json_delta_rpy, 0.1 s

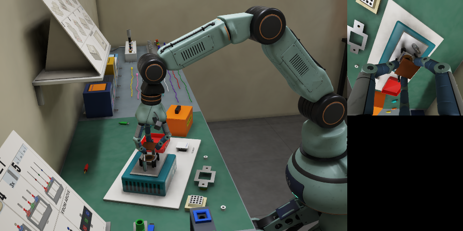R 551 62 944, 8 -3 -100, 94 -34 8, 40, tips 0 -23 144, 28 14 146, -27 13 146. Base. Camera 558 987 1469, -8 -90 -42, -99 11 -4

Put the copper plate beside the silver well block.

{"arm": {"position": {"x": 0.0, "y": 0.0, "z": 1.1}, "grip": 0.18}}
